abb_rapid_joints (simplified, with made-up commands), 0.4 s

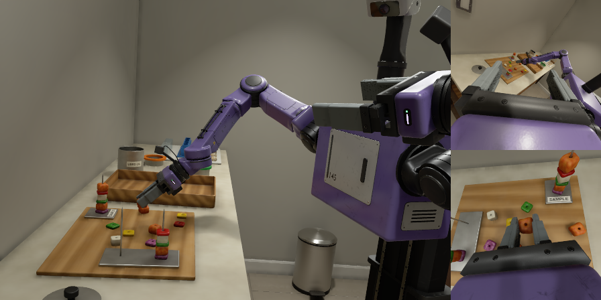R joints 136 54 18 117 21 40 89, 587 -326 97, 75 -4 -66, -5 -100 0, 28. L joints 152 104 64 104 131 91 -58, 400 359 459, 34 -94 -9, -88 -35 33, 94. Torso joints 760. Base. Camera 711 815 481, -30 -94 -19, -95 29 8
T_ROB_R: MoveAbsJ [136.5,54.4,18.0,117.0,21.3,40.1,89.5], v10, fine, tool0;
T_ROB_R: g_MoveTo 28.3;
T_ROB_L: MoveAbsJ [152.0,104.1,64.0,104.3,130.6,90.8,-57.6], v10, fine, tool0;
T_ROB_L: g_MoveTo 94.0;
Set_torso [760.3];
Set_base [0.0,0.0,0.0];

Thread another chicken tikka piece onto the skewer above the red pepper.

T_ROB_R: MoveAbsJ [137.5,39.1,29.6,122.9,31.5,56.6,92.6], v300, fine, tool0;
T_ROB_R: g_MoveTo 24.7;
T_ROB_L: MoveAbsJ [152.0,104.1,64.0,104.3,130.6,90.9,-57.6], v10, fine, tool0;
